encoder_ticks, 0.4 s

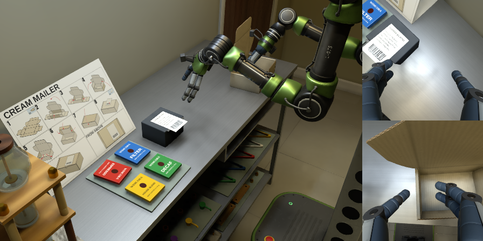R joints -4 -16 122 42 -82 79, 458 -118 129, 50 6 -87, 12 -99 0, 48, tips 0 -33 146, 12 32 146, -12 32 146. L joints 3 -5 116 24 -67 116, 552 234 154, 39 22 -89, 62 -78 8, 114, tips 0 66 146, 12 -65 147, -12 -65 147. Torso joints 740. Base. Camera -119 1243 891, 46 -66 -59, -82 -57 0
2001,1872,3440,2522,1121,2952,48,0,-33,146,12,32,146,-12,32,146,2084,1997,3373,2319,1288,3367,114,0,66,146,12,-65,147,-12,-65,147,740,0,0,2048

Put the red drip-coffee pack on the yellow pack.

2001,1871,3440,2522,1121,2952,49,0,-34,146,12,32,146,-12,32,146,2242,2095,3270,2275,1261,3445,114,0,66,146,12,-65,147,-12,-65,147,740,0,0,2048
